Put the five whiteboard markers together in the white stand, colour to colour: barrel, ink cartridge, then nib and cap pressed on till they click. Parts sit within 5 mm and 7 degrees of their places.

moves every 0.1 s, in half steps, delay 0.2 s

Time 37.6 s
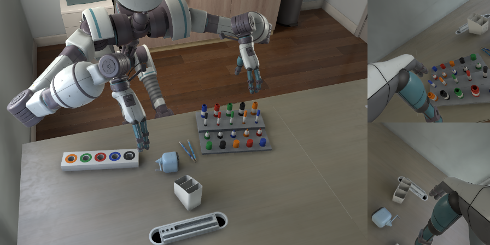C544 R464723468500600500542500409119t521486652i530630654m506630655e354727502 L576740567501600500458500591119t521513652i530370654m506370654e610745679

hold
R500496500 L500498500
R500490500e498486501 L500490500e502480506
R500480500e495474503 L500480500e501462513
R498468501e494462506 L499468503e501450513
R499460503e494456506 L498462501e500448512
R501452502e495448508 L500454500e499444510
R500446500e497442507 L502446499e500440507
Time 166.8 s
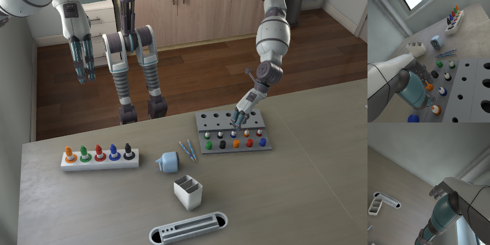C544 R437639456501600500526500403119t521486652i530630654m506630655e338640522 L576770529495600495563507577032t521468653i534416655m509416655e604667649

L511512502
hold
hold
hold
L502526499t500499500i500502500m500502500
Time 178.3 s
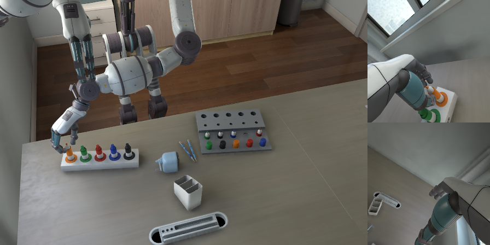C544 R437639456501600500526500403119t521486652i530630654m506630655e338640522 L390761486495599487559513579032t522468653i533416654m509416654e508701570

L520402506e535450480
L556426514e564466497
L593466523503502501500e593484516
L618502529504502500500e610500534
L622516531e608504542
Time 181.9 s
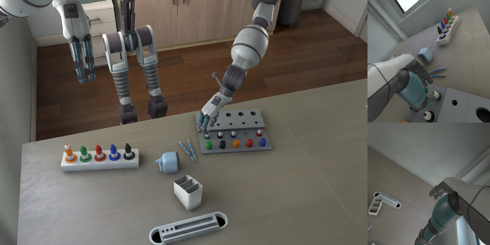C544 R437638456501600500526500403119t521486652i530630654m506630655e338640522 L535776525496600495563507577030t521467653i533417654m509418655e598679640

L500520500t500497500i500504500m500505500
Li500504500m500505500
L500500500t500497500i500504500m500505500
Lt500497500i500504500m500505500
Lt500497500i500504500m500502500
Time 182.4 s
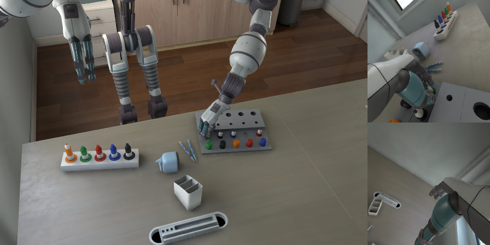C544 R437638456501600500526500403119t521486652i530630654m506630655e338640522 L535783526496600495563507577018t521463653i534423654m509426655e597682639

Lt500497500i500504500m500500499
Lt500502500i500505500
Li500505500
Lt500494499i500502499m499503499
Lt502482495i498506497m499508497
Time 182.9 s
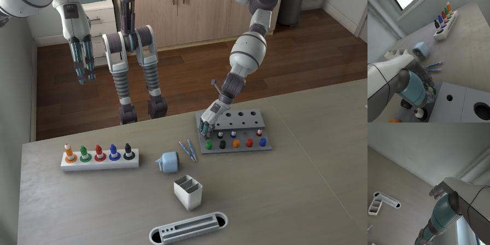C544 R437639456501600500526500403119t521486652i530630654m506630655e338640522 L535783525496600495563507577013t521462653i534430655m509427654e597682639

Lt502477493i498508496m499511495
Lt502477492i498511495m499513494
Li498512495m499514493
L501486502t502477492m499515493
L501462502t503477492e509476503
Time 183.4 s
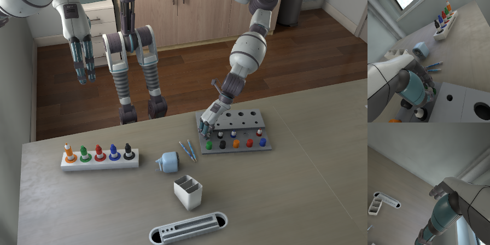C544 R437639455501600500526500403119t521486652i530630654m506630655e338640522 L535783525496600495563507577008t521457652i534431654m509427655e597682639

L492434498t503475491i497513495m499517492e513462501
L474412493t503475490m499517491e511458495
L448414486t503474490e504468481
L421432477m498518491e494482461
L399458472t503473489i497514494m498519490e480500444
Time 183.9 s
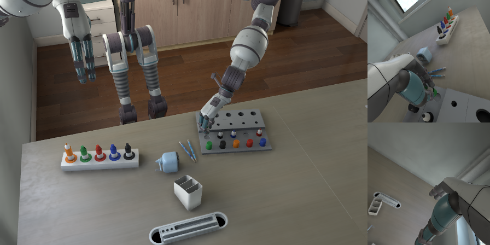C544 R437638456501600500526500403119t521486652i530630654m506630655e338640522 L532769525496600494563507577007t521456652i534431654m509427655e599674639

L390474469e469512434
L387484468500498500500t504471488i497515493m499520489e463520431
L385488469e459526429
L385490469i496515494e455530429
L387488468t504470488e450530430
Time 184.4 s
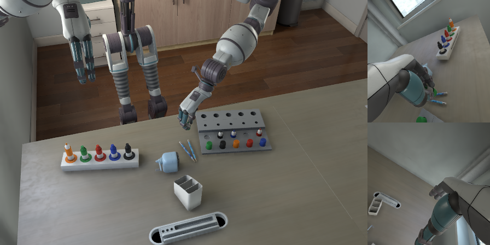C544 R437639455501600500526500403119t521486652i530630654m506630655e338640522 L506761517496600495563506578007t521456652i534432653m510427655e592677623

L387488468500498500500e446528430
L387488468e440528429
L385488469e436528430
L387488468e434526431
L387488468498498501500e431524433
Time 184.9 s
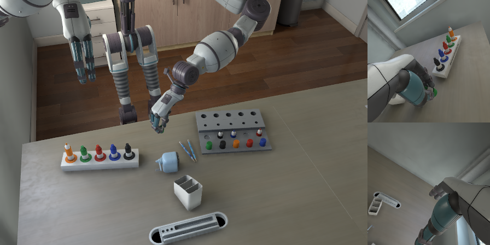C544 R437639456500600500526500403119t521486652i530630654m506630655e338640522 L478758509496600495562506578007t521456652i534431654m511427656e578684604

L388488470e425522434
L388488470m496521488e421518437
L387488468e417516437
L387490468e412516440
L387488468497498499500e408512442
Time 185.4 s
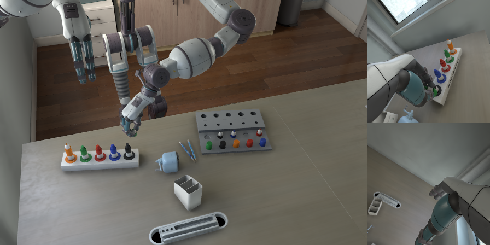C544 R437638456501600500526500403119t521486652i530630654m506630655e338640522 L450755500496600495561506579006t521456652i533431654m506428655e559689587

L387486468e406508446
L388488470e403508448
L390492469500498500500t502472488e403506453
L392496469e402504458
L410502475e414506470
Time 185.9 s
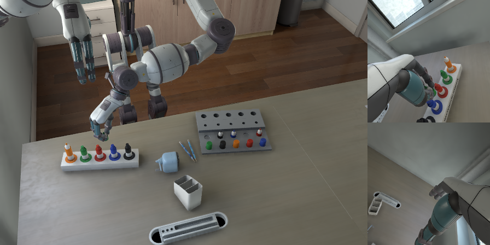C544 R437639456500600500526500403119t521486652i530630654m506630655e338640522 L422752492496600495560506580005t522455652i533430654m504430654e535691573

L437510483e440508484
L467514490
hold
Lt500478492i498514494m504515491
Lt499483494i498512495m504514492
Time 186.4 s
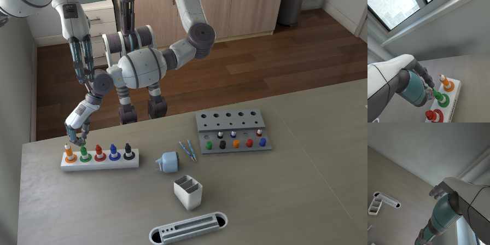C544 R436639456501600500526500403119t521486652i530630654m506630655e338640522 L404754487496600495560506580005t522455652i533430654m504430654e521692569

Lt498483494m502514492
L498502501498500501500t500481493i497510496
L498502501494500502500
L499504503490500499500t503479492m499518490
L499504503488500500500i497510496
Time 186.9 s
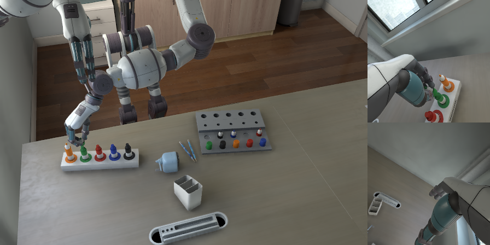C544 R437639456501600500526500403119t521486652i530630654m506630655e338640522 L404754487496600494560507580006t519456652i534432653m508427655e521693569

L498504504488500500500t503478492
L499504506487500501500t504477492m499519489
L499506506487500499500t504477491i497511496
L499516503t504476491
L500524500497500499500t504475490m499520488
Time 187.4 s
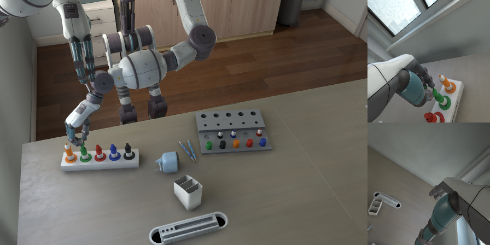C544 R437639456501600500526500403119t521486652i530630654m506630655e338640522 L404755488495599484560516579006t519456652i534432653m508427655e523697572

L502528499i497512495e498510504
L500526500t505474490e498510504
L500520500i497513495e498508504
L500518500t505473489e498508504
Lt505472489m499521488
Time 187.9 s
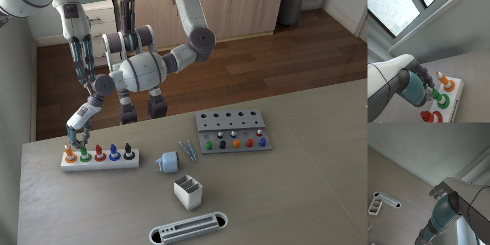C544 R437639456501600500526500403119t521486652i530630654m506630655e338640522 L404761488496598482560517578006t519456652i533432654m508427655e522700573

Lt506472489i497513494
hold
hold
hold
hold
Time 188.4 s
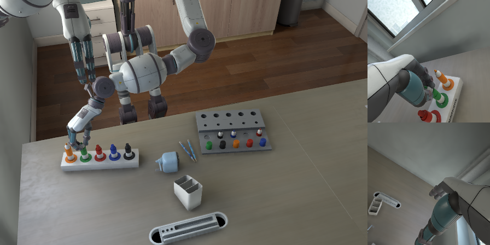C544 R437639455501600500526500403119t521486652i530630654m506630655e338640522 L404762487496598482560517578006t518456652i535433653m513426656e522700573

L498510501t508472488i496511495
L500518500
L500526500
L500530500
L500532500t507470488i496513495m495519491
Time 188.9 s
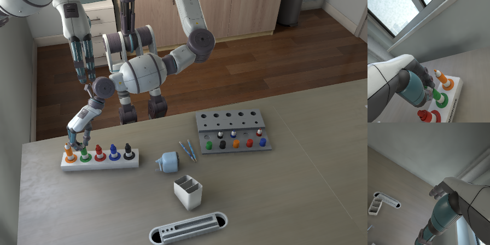C544 R437638456501600500526500403119t521486652i530630654m506630655e338640522 L404763487496598481560518578006t519456651i534433653m512426655e522701574

L500534500
hold
L503530498
L503516498
L502500496
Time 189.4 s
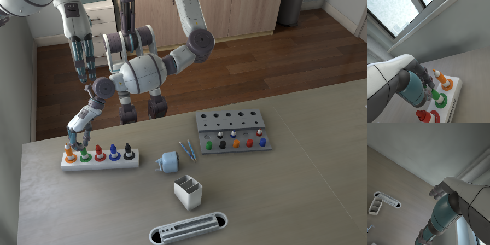C544 R437639456500600500526500403119t521486652i530630654m506630655e338640522 L404763488495598480560519578005t516454651i533433653m508425655e522702574

L502498496
hold
hold
hold
hold
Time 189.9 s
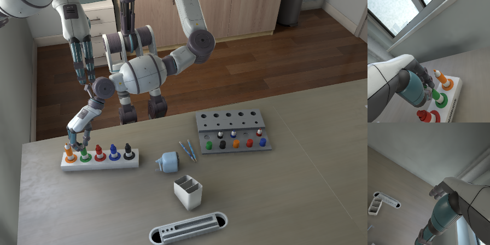C544 R437639455501600500526500403119t521486652i530630654m506630655e338640522 L404763488496598482560517578005t518454651i533432654m508426655e522701574

hold
L499500498t503485495i498507497m500510496
L500498500t499500500i500501500m500501500
Lt500501500i500499500m500499500
hold
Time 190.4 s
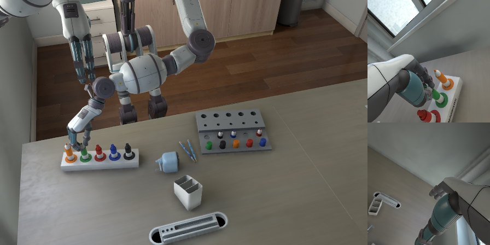C544 R437638456501600500526500403119t521486652i530630654m506630655e338640522 L404763488496598482560517578006t518455651i533431654m508426655e522701574

Lt501500500i500499500m500499500
Li500499500m500499500
Lt501505500i500495500m500495500
Lt502509501i500487500m501491499
Lt502510501i500484500m501490498
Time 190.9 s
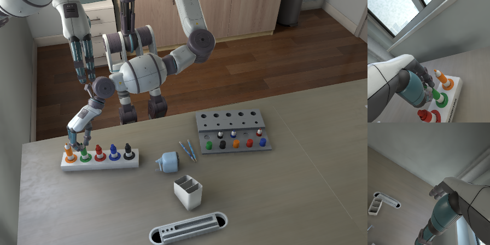C544 R437638456501600500526500403119t521486652i530630654m506630655e338640522 L404763488496598482560517578011t518457652i534429654m508423656e522701574

Lt502506501i499486500m502493498
Li499495500m501498499
Lt501501500i500502500m500502500
Lm500503501
hold
